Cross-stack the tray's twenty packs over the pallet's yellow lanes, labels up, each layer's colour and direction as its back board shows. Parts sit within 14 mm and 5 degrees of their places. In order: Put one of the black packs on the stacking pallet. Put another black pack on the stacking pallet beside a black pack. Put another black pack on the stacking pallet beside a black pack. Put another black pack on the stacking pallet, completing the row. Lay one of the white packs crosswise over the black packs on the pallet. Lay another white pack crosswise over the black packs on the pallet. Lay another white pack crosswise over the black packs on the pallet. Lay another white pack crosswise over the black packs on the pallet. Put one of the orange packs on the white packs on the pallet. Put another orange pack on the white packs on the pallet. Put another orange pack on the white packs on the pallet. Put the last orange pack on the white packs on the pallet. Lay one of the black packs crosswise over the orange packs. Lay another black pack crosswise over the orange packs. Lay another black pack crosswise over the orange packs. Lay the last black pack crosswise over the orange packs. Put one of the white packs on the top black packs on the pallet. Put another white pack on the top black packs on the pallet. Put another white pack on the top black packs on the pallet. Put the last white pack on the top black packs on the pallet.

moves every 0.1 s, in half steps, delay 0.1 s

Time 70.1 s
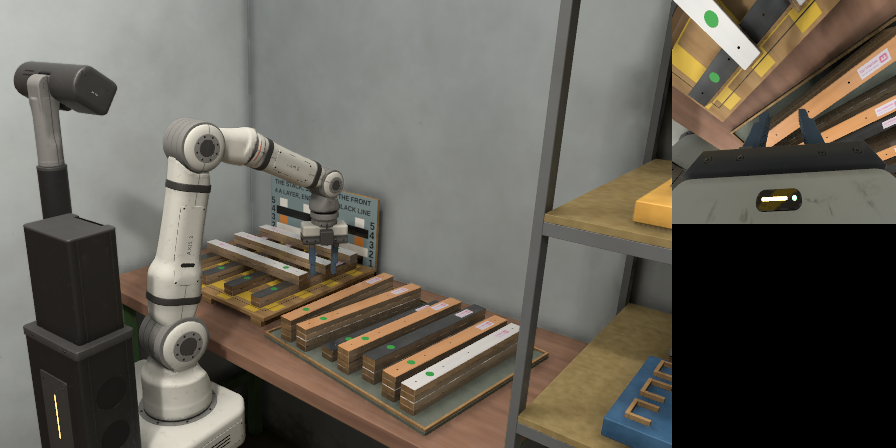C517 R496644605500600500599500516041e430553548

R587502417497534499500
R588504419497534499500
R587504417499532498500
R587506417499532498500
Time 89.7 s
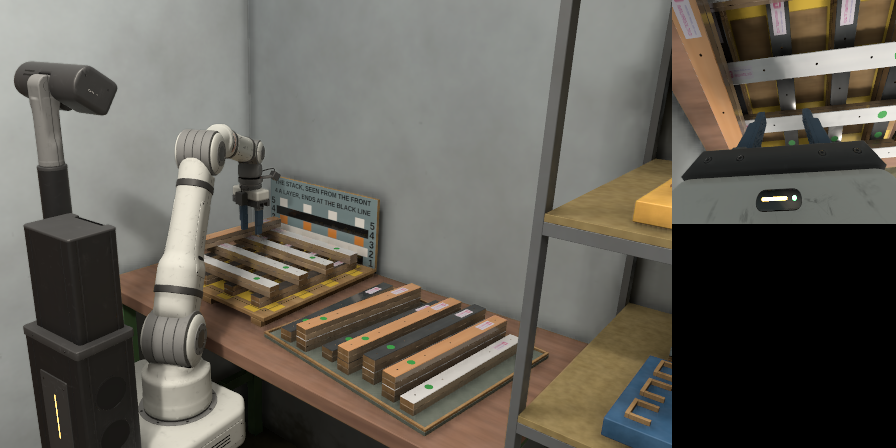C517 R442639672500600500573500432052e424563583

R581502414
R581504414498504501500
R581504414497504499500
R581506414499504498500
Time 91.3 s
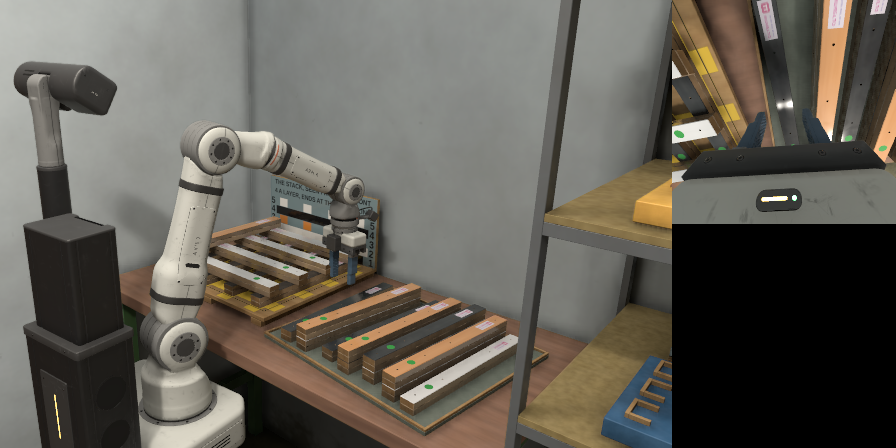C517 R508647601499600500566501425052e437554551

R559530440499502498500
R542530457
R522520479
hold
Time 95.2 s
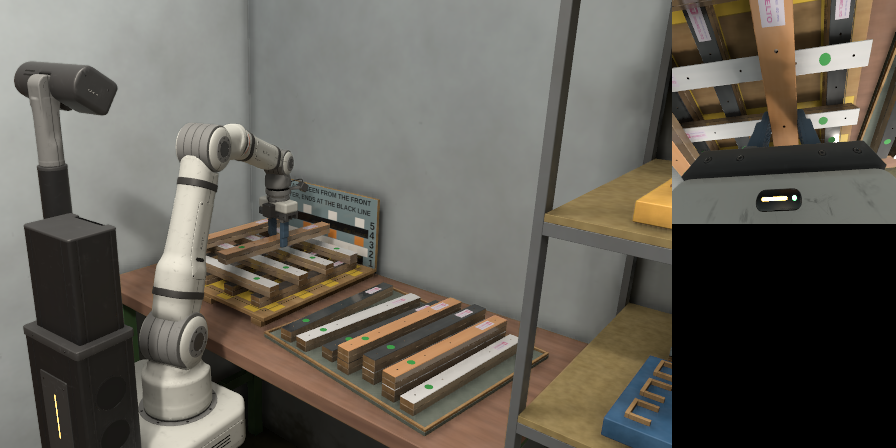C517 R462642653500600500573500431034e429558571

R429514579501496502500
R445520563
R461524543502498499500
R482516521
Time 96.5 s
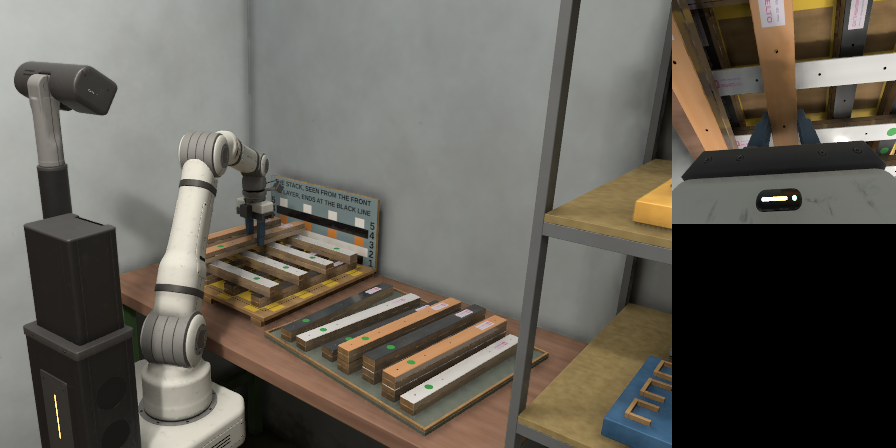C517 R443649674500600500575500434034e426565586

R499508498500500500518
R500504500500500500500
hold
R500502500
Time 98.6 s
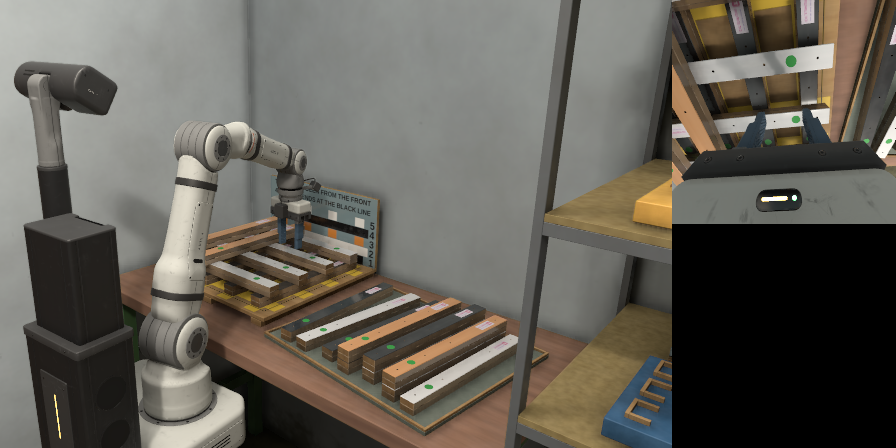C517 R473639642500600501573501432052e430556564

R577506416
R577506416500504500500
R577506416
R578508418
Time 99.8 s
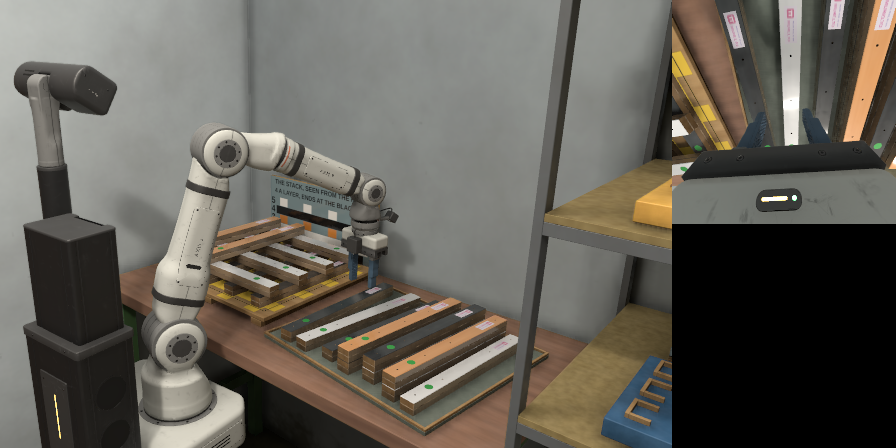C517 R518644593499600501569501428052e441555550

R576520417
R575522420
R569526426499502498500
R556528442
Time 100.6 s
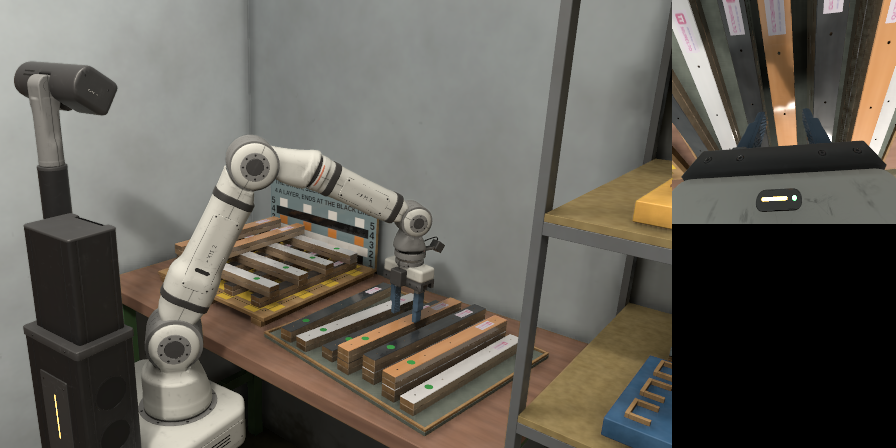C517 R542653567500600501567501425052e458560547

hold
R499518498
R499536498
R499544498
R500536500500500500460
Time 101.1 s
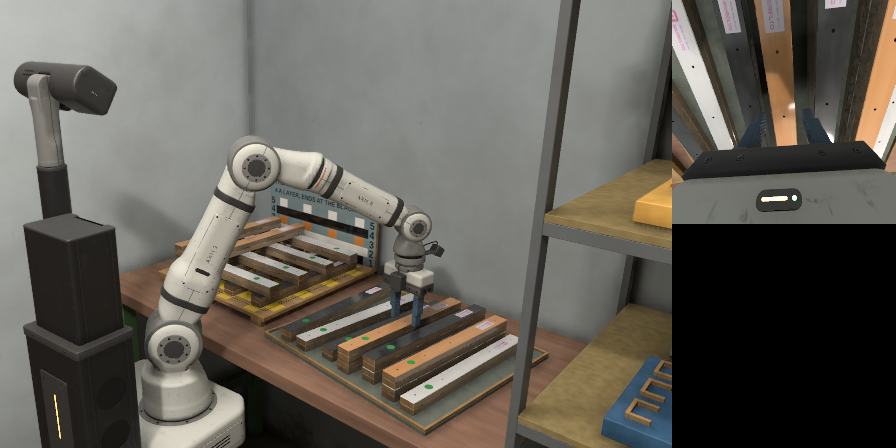C517 R542656567500600501566500425052e459561547

R498524501500500500460
R500512500500500500460
R500502500499500498460
R500500500499500498464
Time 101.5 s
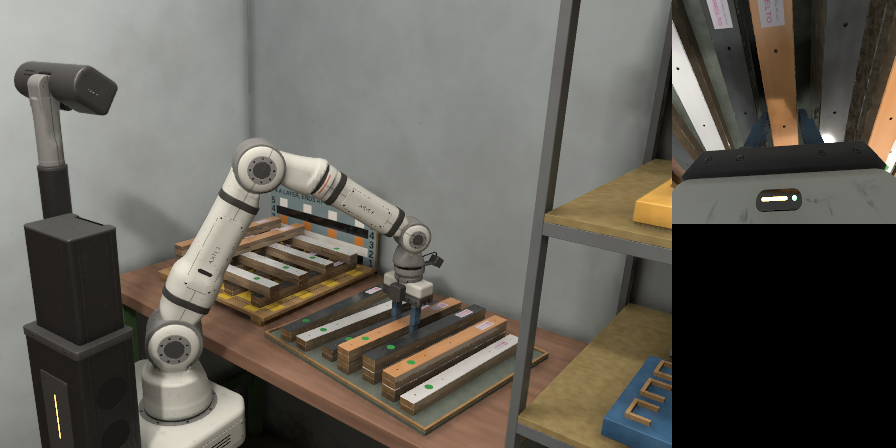C517 R542662567500600500566501425036e461562547

hold
hold
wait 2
R500476500
R498454501
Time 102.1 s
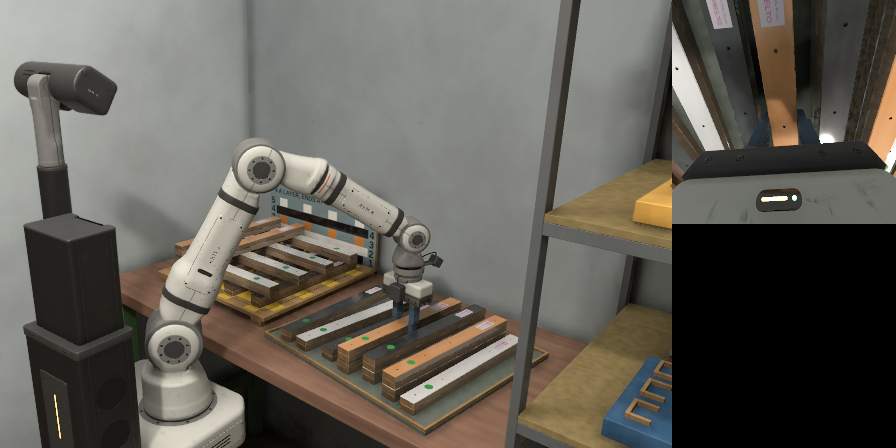C517 R542662567500600500566500425034e461562547

R493442507500500500500
R483448518
R464454541500498500500
R447460562500496500500
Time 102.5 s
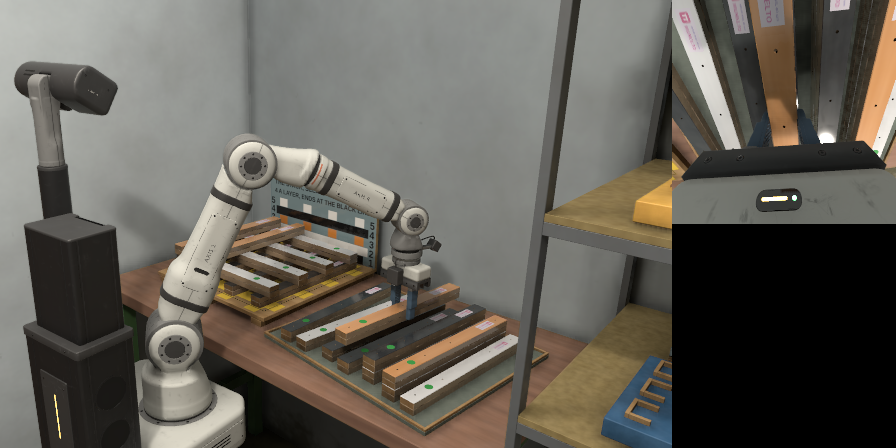C517 R540652569500600500566500425034e456560547

R432468576
R428476581501496502500
R424480583
R425482584500496500500
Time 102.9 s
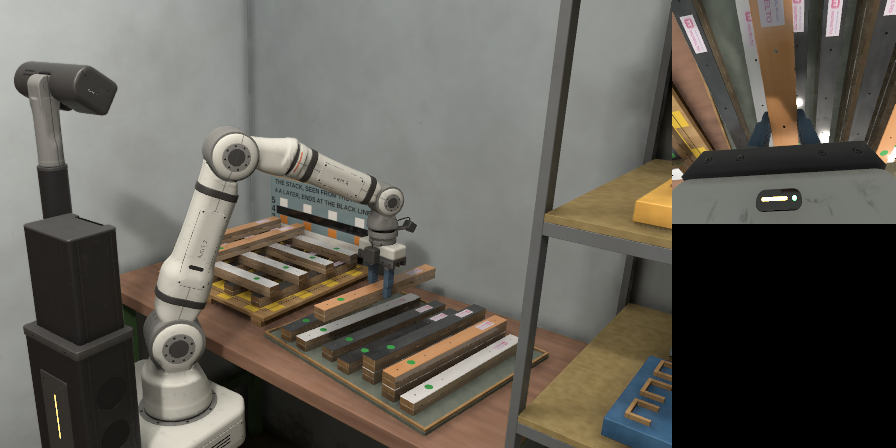C517 R526646585500600500568500427034e447556549

R425484584500496500500
R425486584
R425488584501496502500
R424490585
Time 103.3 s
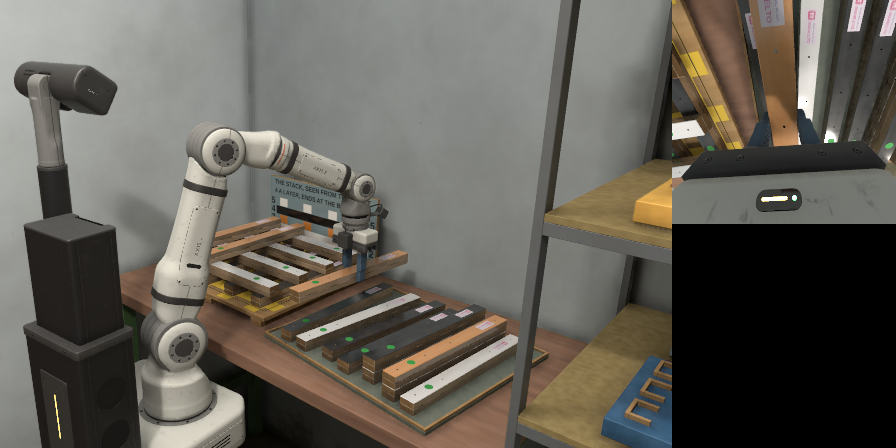C517 R511643602500600500570499428034e439555551

R424492585500496500500
R424494585
R426494586501496502500
R426496586501496502500
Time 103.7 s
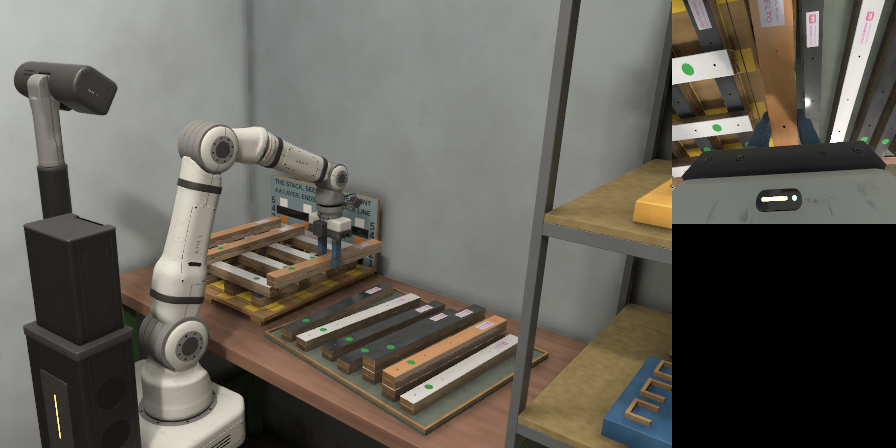C517 R496642619500600499571499430034e435554555

R426498586
R424500585500496500500
R425500584
R425504584503496501500
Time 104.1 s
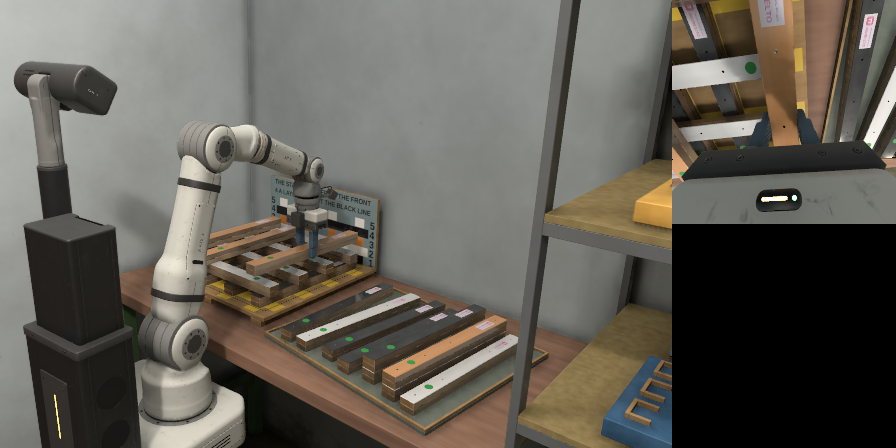C517 R480642637500600499573499432034e433555561

R429508582503496501500
R434514576
R448520561500498500500
R464522541
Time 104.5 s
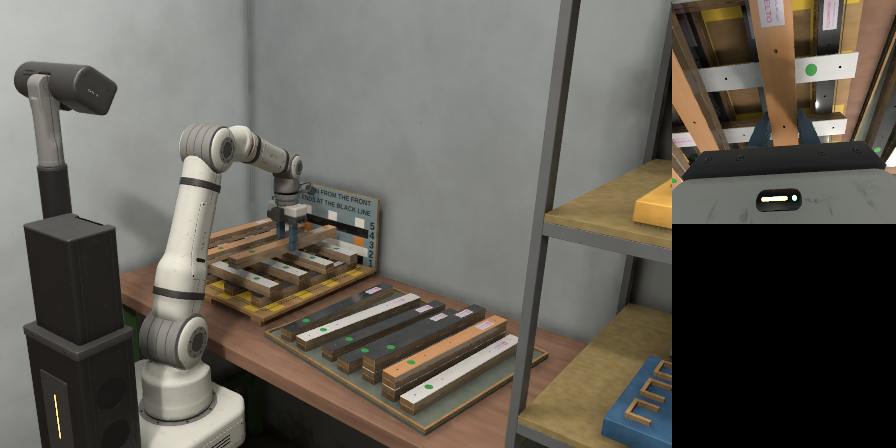C517 R466644653500600500575500433034e431558570

R483514518
hold
R500498500
hold
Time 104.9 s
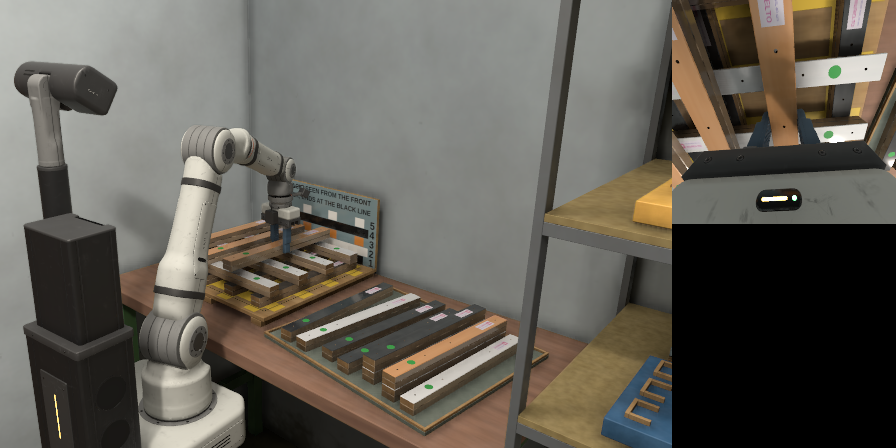C517 R463647657500600500575500434034e431559574

R500500500
R500508500
R500516500
R500516500
R501510497500500500517
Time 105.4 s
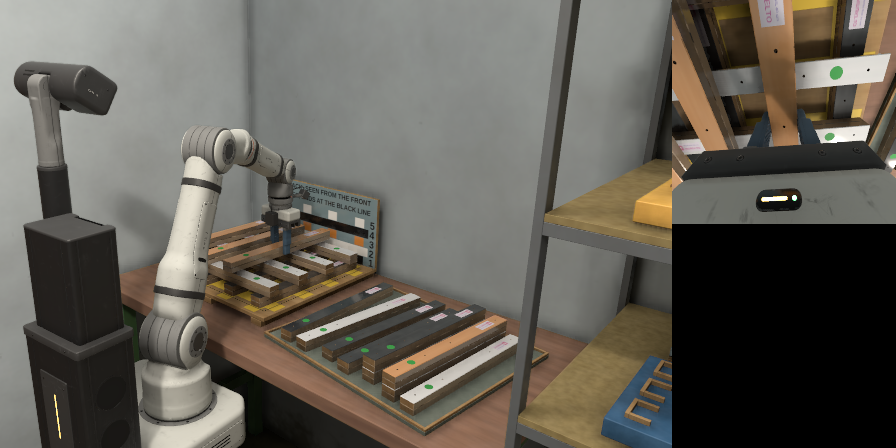C517 R463649657500600500575500434034e431560575

R501504497
R500502500
hold
hold
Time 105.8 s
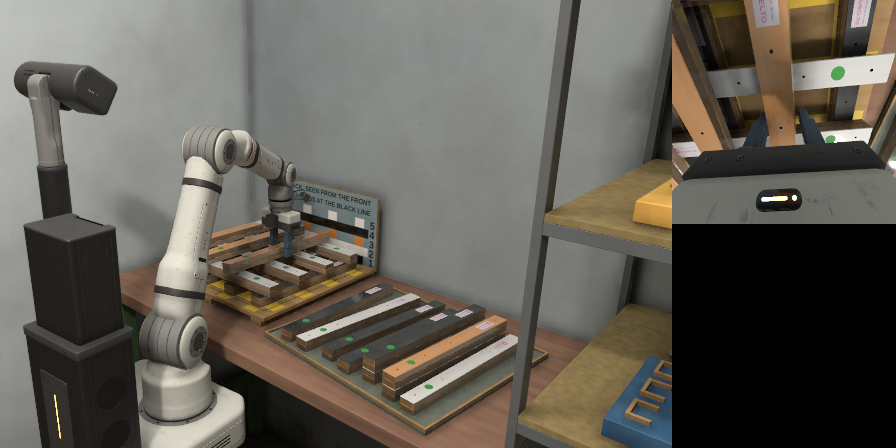C517 R463650657500600500575500434047e431560575

hold
hold
hold
R500476500
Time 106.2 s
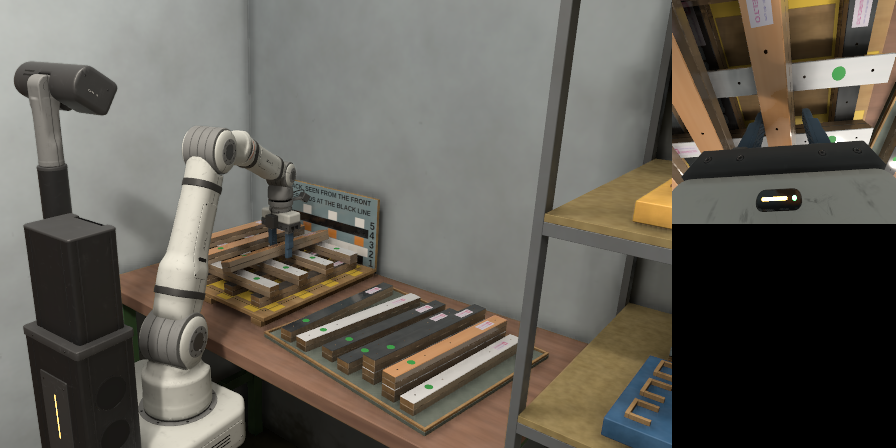C517 R463650657500600500575500434051e431560575

R502454496
R512448485
R526460470
R545472448
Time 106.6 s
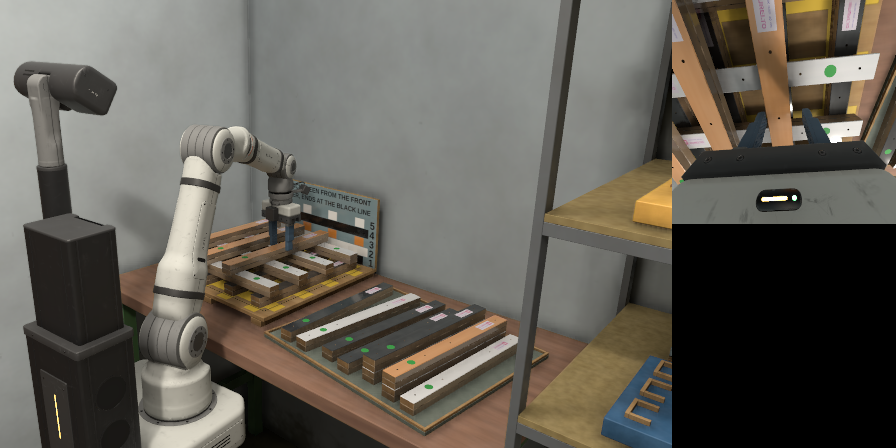C517 R464643656500600500575500434052e431559572

R563480428500502500500
R575486416500504500500
R577492412
R577496412498502501500
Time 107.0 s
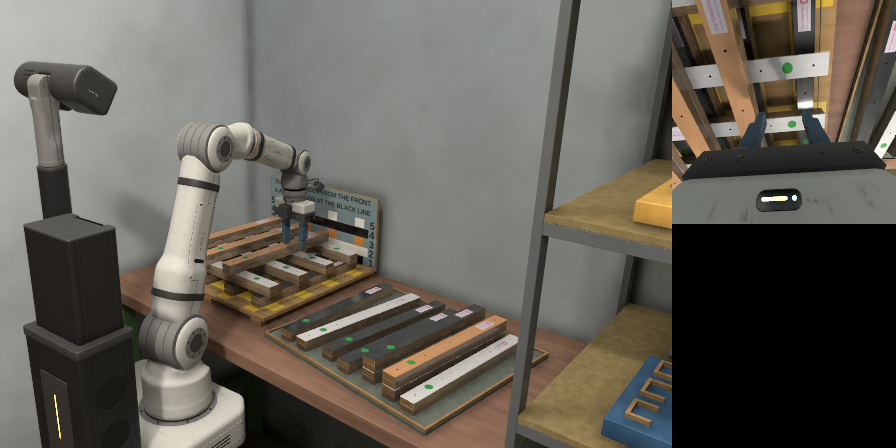C517 R474639645500600500574500433051e432556564

R579498411498502501500
R580502412500504500500
R579504411499504498500
R579504411
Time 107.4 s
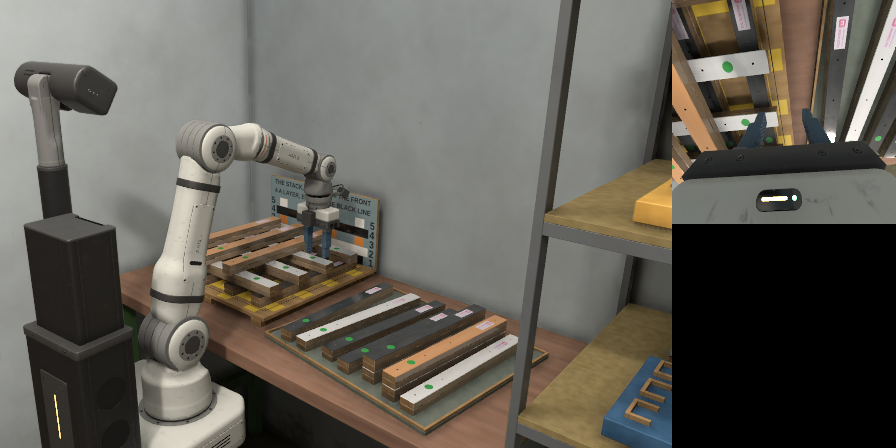C517 R491639625499600501573501432051e433554556

R579504411499502498500
R579506411
R579506411500504500500
R580508412
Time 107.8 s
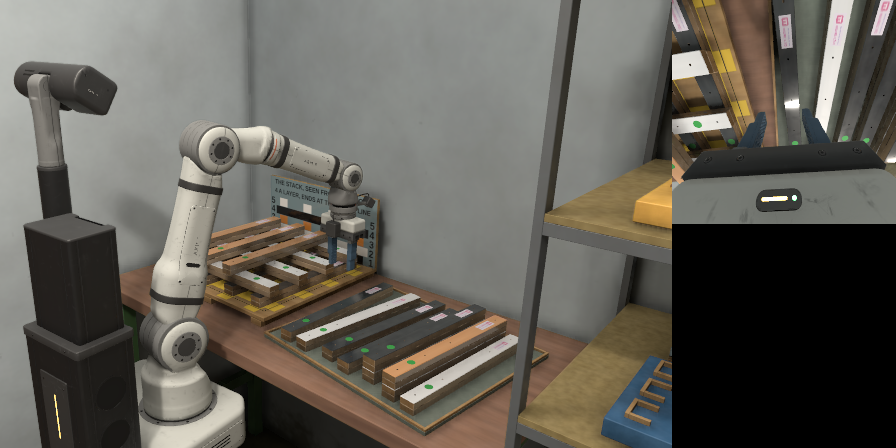C517 R507640606500600501572501430051e436554552

R580510412
R578510414497502499500
R578510414499504498500
R577512412499504498500
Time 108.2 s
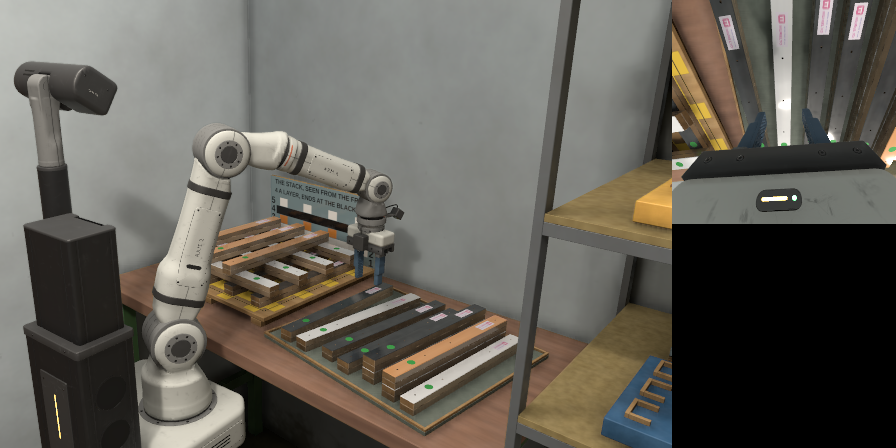C517 R523641588499600501570501429051e443555549

R579514411
R580514412497502499500
R578516414500504500500
R578516414
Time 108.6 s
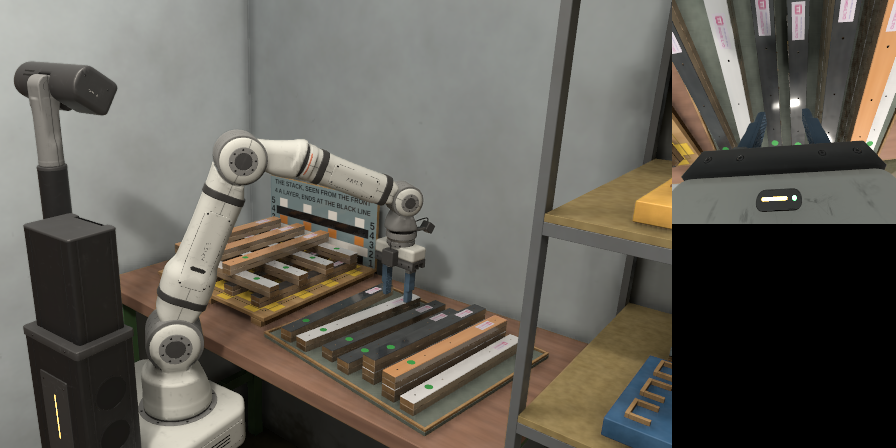C517 R539644570500600500569500428051e453558547

R577520412499502498500
R576522415499502498500
R571526421
R557528436499502498500
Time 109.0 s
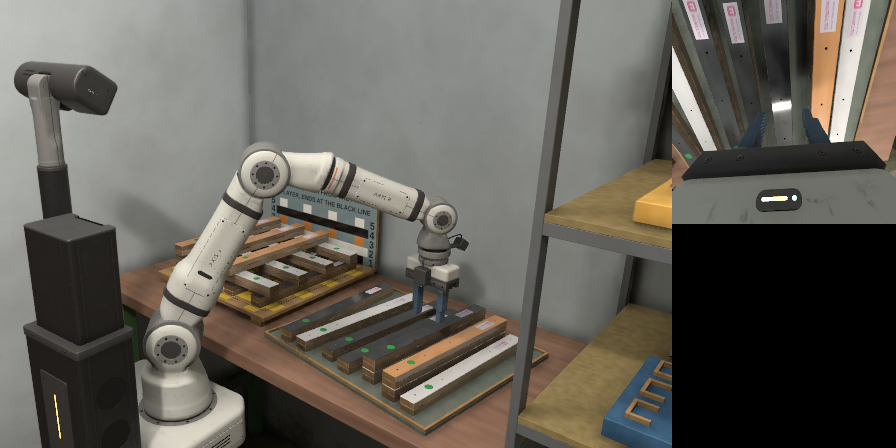C517 R555648552500600500568501426051e466564542

R539530457
R520518478499502498500
hold
hold
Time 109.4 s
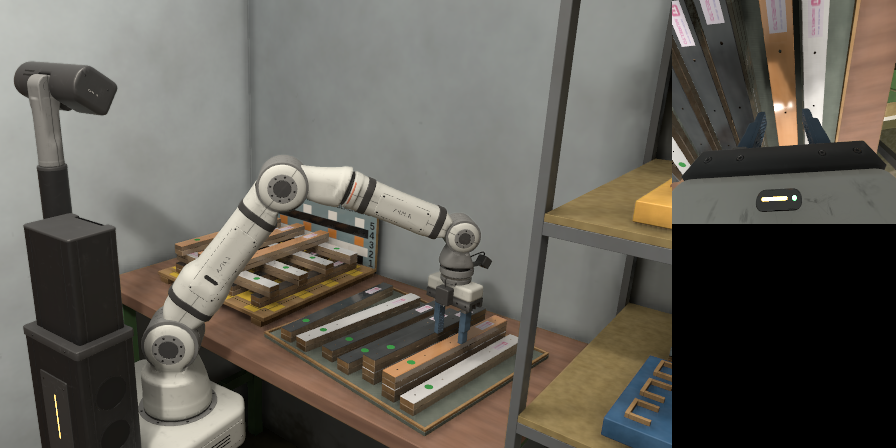C517 R563653543500600500567500426051e474569539

R501500502
R501504502
R501518502
R499534503
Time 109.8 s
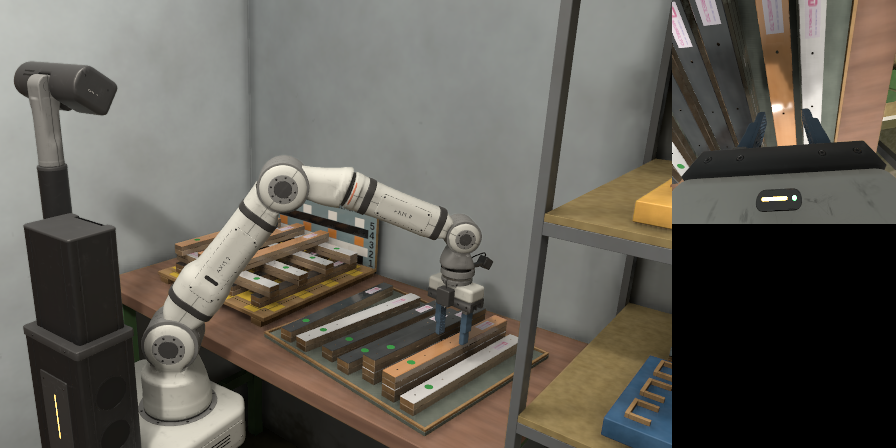C517 R564653542500600500566500425051e474569539

R500542500
R500538500500500500460
R500524500500500500460
R500512500500500500460
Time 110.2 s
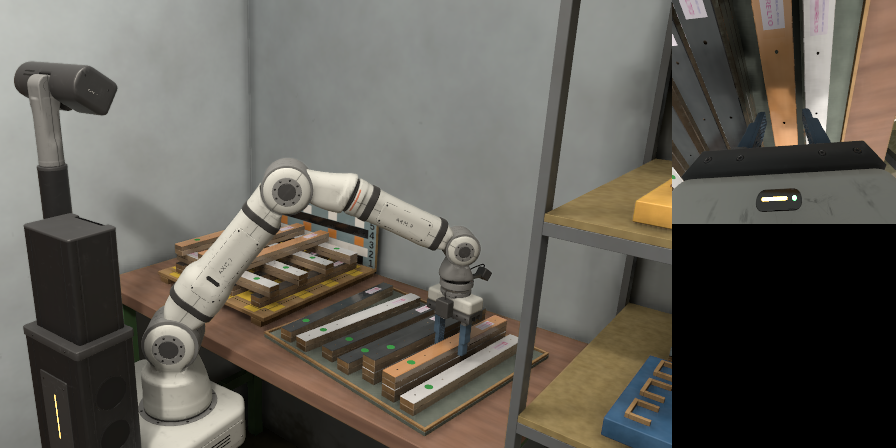C517 R564661542500600500566500425049e476570539

R500502500500500500460
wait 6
R499502498
hold
hold
R499478498
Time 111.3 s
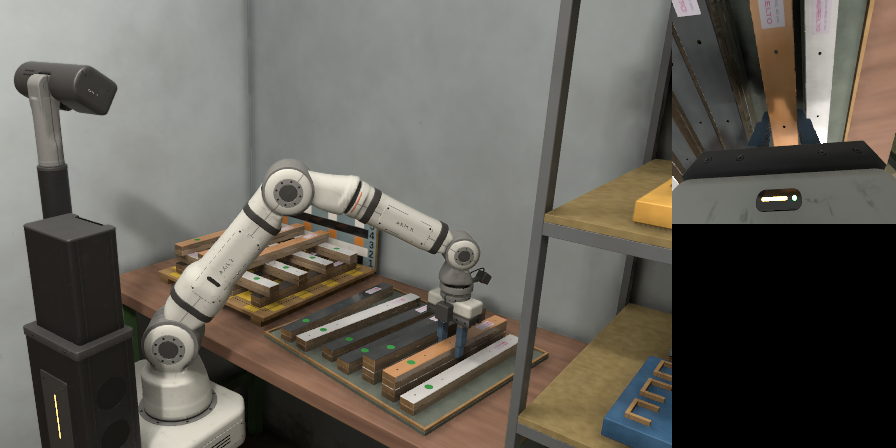C517 R564662542500600500566500425034e476571539

R498454501
R492440510
R482444523
R462456545500498500500
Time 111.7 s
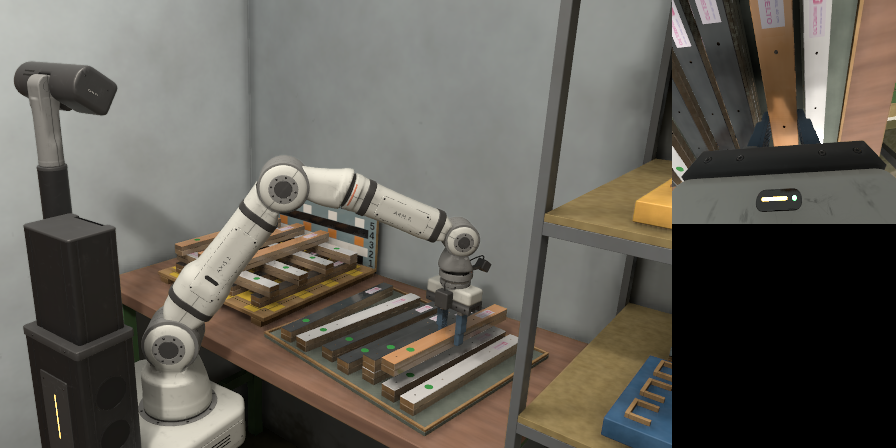C517 R563654543500600500566500425034e474569539

R443462567
R430470584500496500500
R426474589
R426478589501496502500
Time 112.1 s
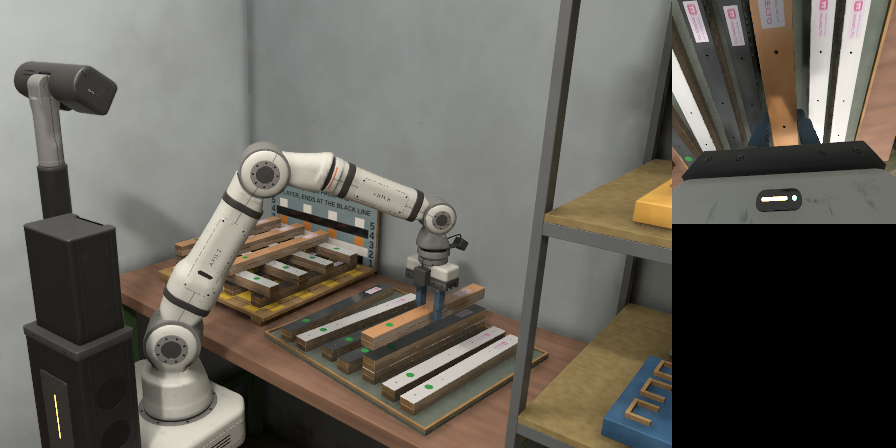C517 R551647558501600500568499427034e464563543

R424482590501496502500
R424486590
R424486590500496500500
R424488590
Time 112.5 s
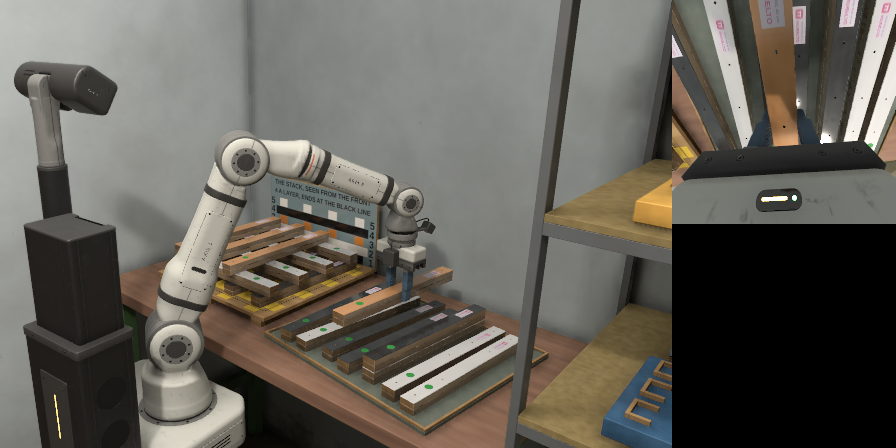C517 R536644576500600500569500428034e452558548

R424490590501496502500
R424492590501496502500
R424492590
R423494593500496500500
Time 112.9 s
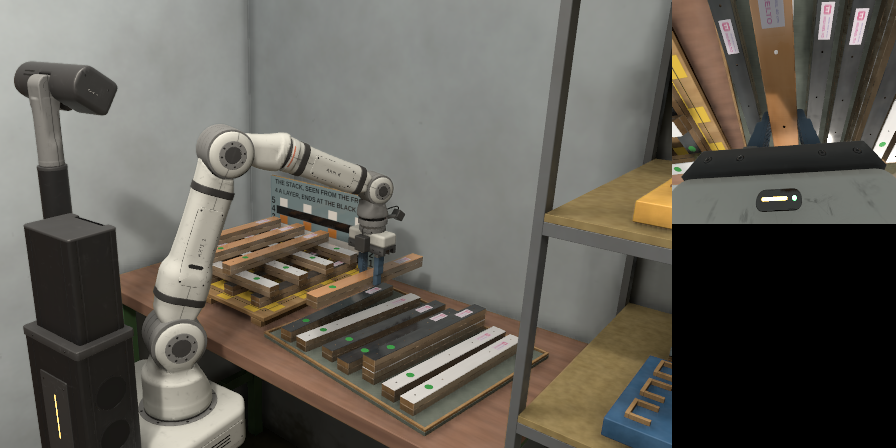C517 R521642594500600500571500430034e444556551

R424496590
R425498592500496500500
R425498592
R425500592503496501500
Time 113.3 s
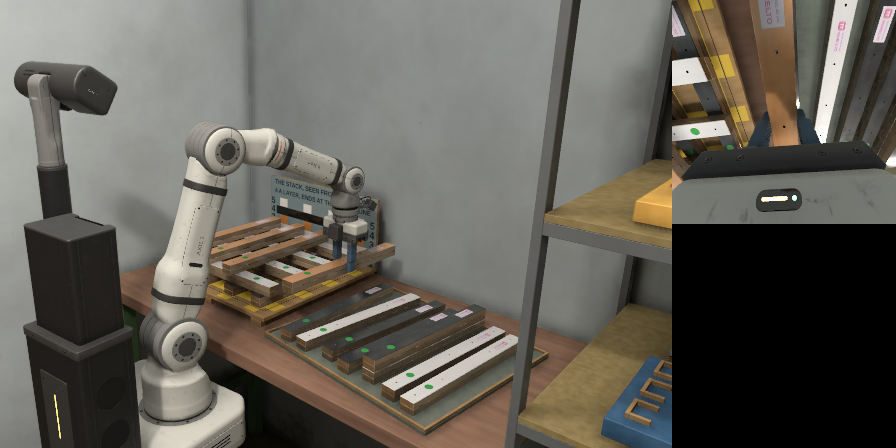C517 R505642613500600499573499431034e438555554

R426504589503496501500
R427508588501496502500
R431512583500496500500
R447520566
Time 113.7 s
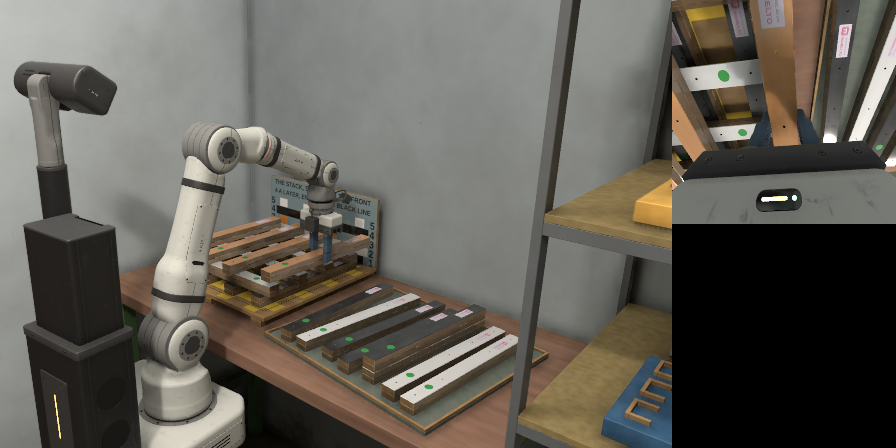C517 R490643631500600500574500433034e436556560

R464520544
R483516522
hold
hold
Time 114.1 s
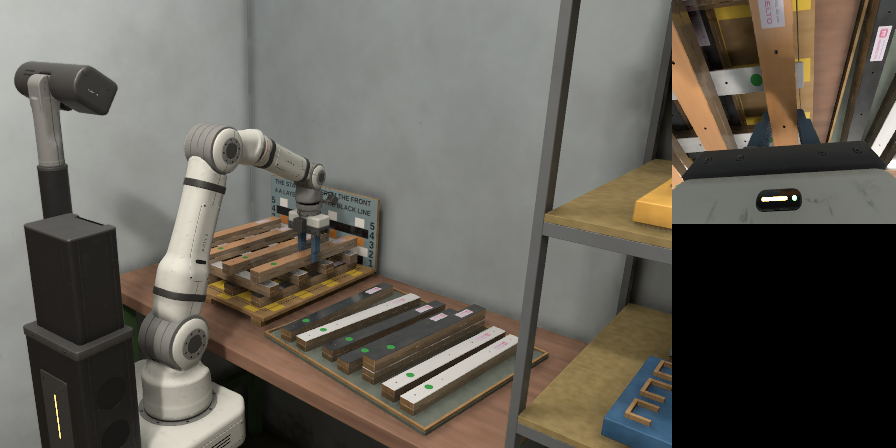C517 R483647639500600500575500434034e435557565

hold
hold
R500508500
R501516502
R501516502
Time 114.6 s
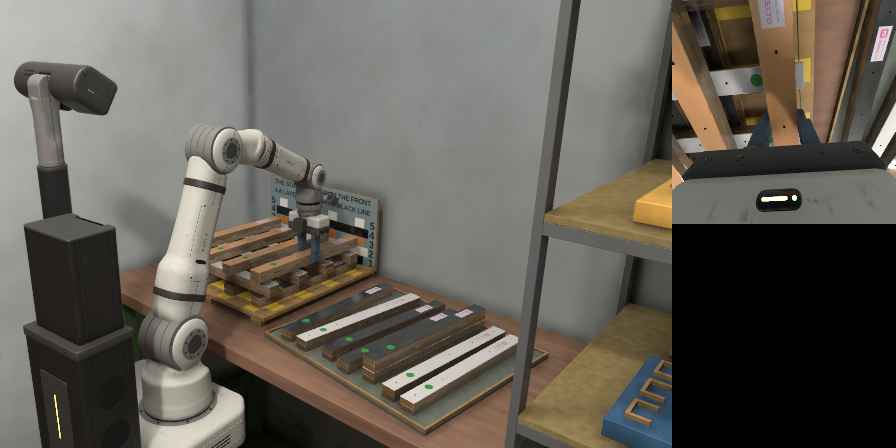C517 R484648639500600500575500434034e435557566

R500510500500500500518
hold
hold
hold
